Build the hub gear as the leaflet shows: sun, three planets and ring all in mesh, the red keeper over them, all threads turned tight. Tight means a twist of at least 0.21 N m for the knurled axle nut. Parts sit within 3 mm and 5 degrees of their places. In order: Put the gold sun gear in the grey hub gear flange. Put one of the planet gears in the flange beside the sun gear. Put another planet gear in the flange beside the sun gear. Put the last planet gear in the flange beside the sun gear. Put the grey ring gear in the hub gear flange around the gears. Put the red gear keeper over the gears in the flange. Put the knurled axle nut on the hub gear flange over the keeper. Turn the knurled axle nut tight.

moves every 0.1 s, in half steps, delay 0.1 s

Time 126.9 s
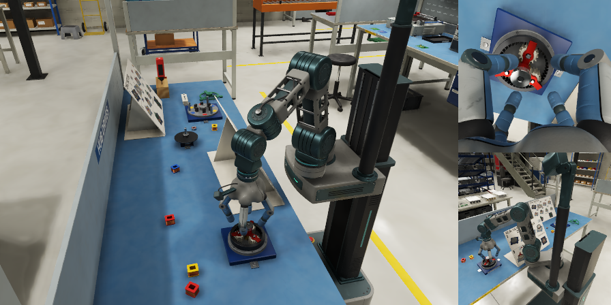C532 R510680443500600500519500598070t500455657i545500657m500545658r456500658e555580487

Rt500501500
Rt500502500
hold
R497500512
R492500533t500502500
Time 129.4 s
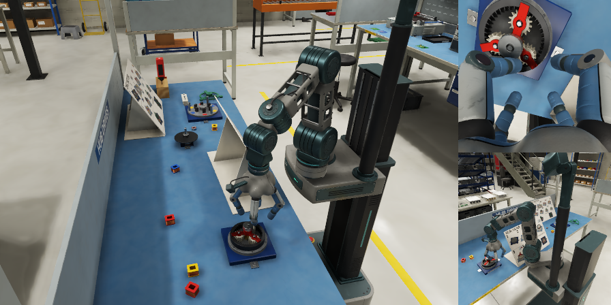C532 R519680449500600500519500598063t500463656i545500657m500545658r456500658e562578493

R461502466t500491502
R445502488t500491502
R444502518t500495501
R462500540
R491500546t500504500
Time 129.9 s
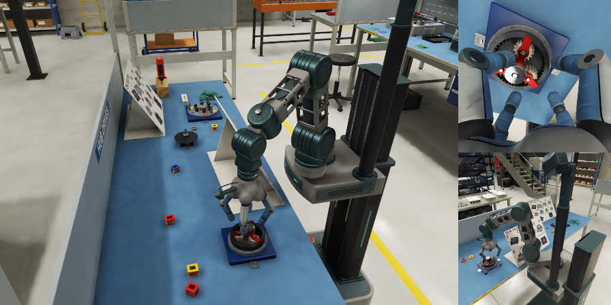C532 R509680445500600500518500598077t500449658i545500657m500545658r456500658e556579488

R517500544t500506499
R536500530t500508499
R551500510t500508499
R552500483
R535502460
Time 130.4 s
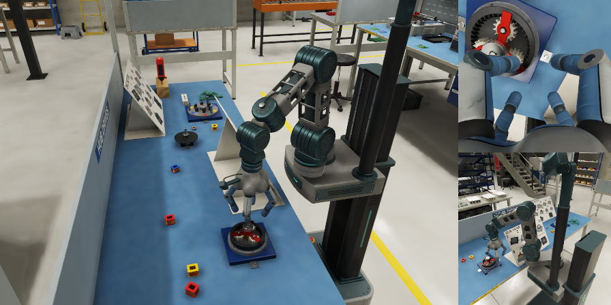C532 R515680453499600500520500598066t500460657i545500657m500545658r456500658e560578494

R511502453t500496501
R485502452t500493501
R461502466t500491502
R446502490t500491502
R446502517t500495501
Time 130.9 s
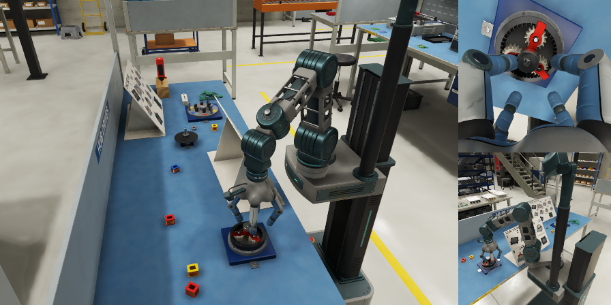C532 R515680443500600500517500598072t500454658i545500657m500545658r456500658e559579488

R463500538
R489500547t500504499
R515500546t500507499
R536500530t500509498
R550500508t500508499
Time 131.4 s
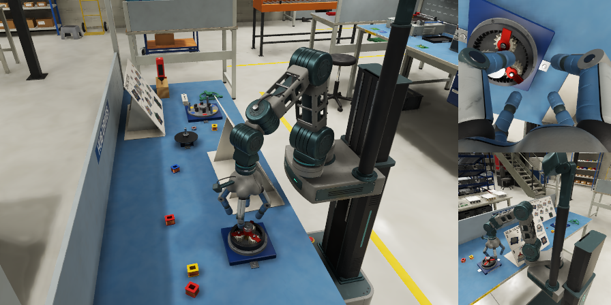C532 R510681452499600500521500598074t500451658i545500657m500545658r456500658e557578492

R549500482t500504499
R537502462
R511502453t500496501
R485502452t500493502
R464498450t500490502
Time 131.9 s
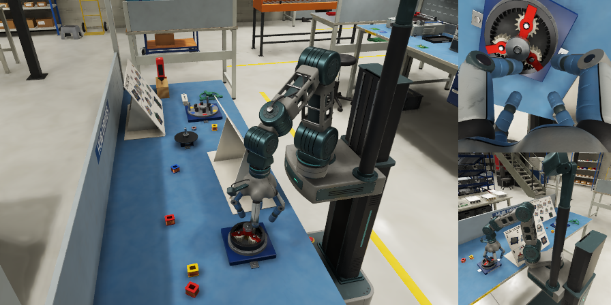C532 R519681447500600501519499598061t500465655i545500657m500545658r456500658e562578491

R451496442t500487503
R449494443t500481504
R465498471t500485503
Rt500499500
R503496500t500504499
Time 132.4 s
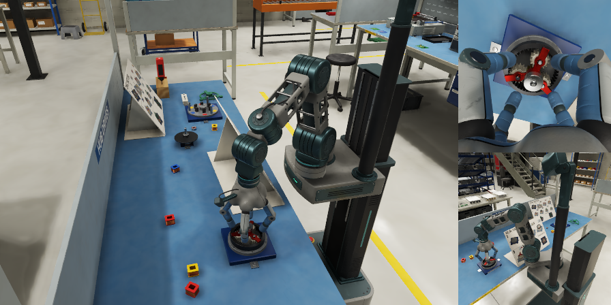C532 R511680437500600501519499598075t500451658i545500657m500545658r456500658e554581483

R500500497
hold
hold
hold
hold
hold
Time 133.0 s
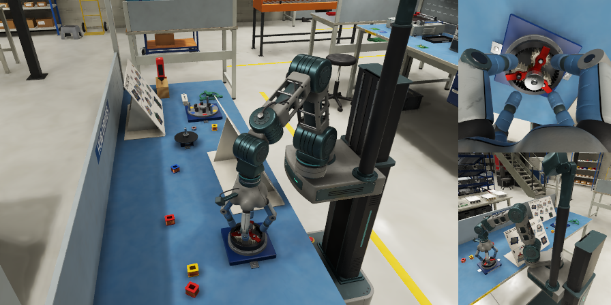C532 R511680436500600500519500598071t500455657i545500657m500545658r456500658e554581483

R502500499500484500500t500511500i488500500m500488500r513500500
R502500499500462500500
R500500500500432500500t500512500i488500500m500487500r513500499
R498500501499408498500t500505500i495500500m500494500
R500500503499396498500t500505500i495500500m500495500
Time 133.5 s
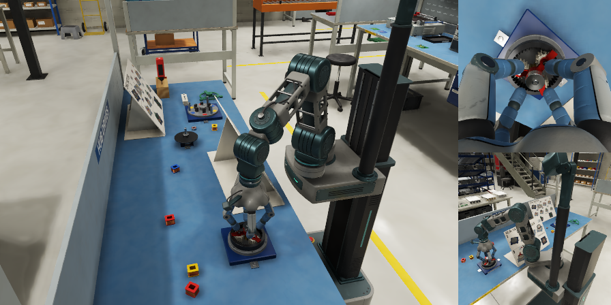C532 R511680436500600500483500599045t500468657i532500657m500532658r469500658e554581484

R501500502500394500500i496500499m500495499r505500499
R500500500500394500500t500508497i487500495m500487495r513500495e495500503
R499500498500392500500t500503499i495500499m500495498r504500499
R500500500500392500500t500499501i502500501m500503501r496500501
R500500500500400500500i505500503m500506503r493500503
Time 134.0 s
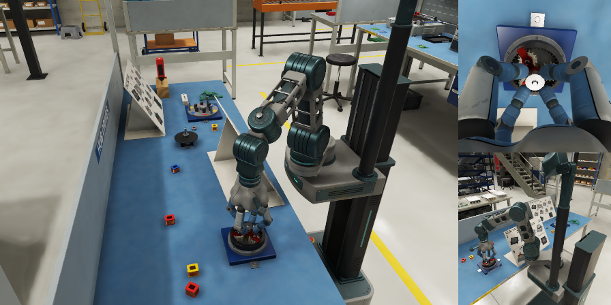C532 R511680436500600500409500541031t500474656i524500655m500524656r476500655e551581486

R500500500500438500500i504500502m500505502r495500502
R500500500500476500500m500502501r498500501
hold
Rt500505500i494500500m500494500r505500500
hold
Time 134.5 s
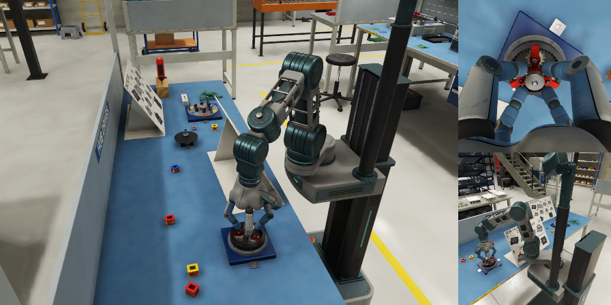C532 R511680436500600500400500504038t500472658i528500658m500529658r471500658e550580487

Rt500505500i494500500m500494500r506500500
Rt500505500i494500500m500494500r506500500
Rt500505500i499500500m500499500r506500500
Rt500504498i492500497m500492497r507500497
Rt500513493i479500488m500478488r520500489
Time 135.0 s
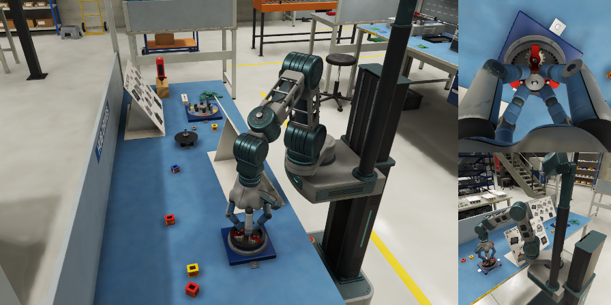C532 R511680436500600500400500504026t500478658i523500659m500523659r477500659e550580487

Rt500517490i472500484m500472484r526500484
R500500500500502500500t500516491i474500485r525500486
R500498500500516500500t500515492
R500498500500536500500t500516491i473500484m500473484r526500485
R500498500500564500500t500518490i470500482m500470482r529500482
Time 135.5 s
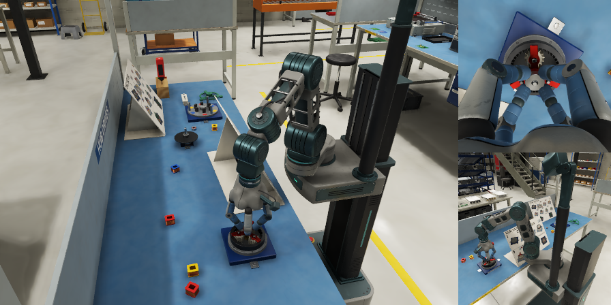C532 R511680436500600500401500512023t500479657i521500657m500522658r479500657e550580487

R500498500500588500500t500521489i467500479m500467479r532500480
R500498500500600500500t500522488i466500477m500465477r533500478
R500498500500602500500
R501498502500602500500t500521488
R501498502500604500500
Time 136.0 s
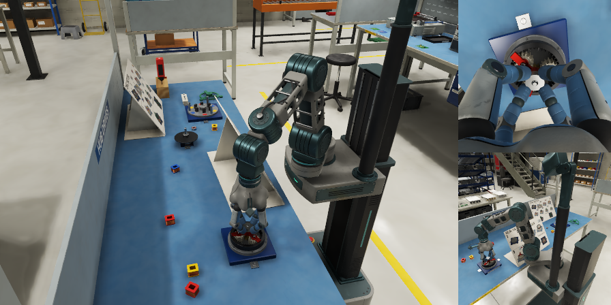C532 R511680436500600500439500579023t500480656i521500657m500522658r479500657e552581485

R501498502500604500500
R501498502500600500500
R501500502500586500500
R502500503500566500500
R501500502500550500500
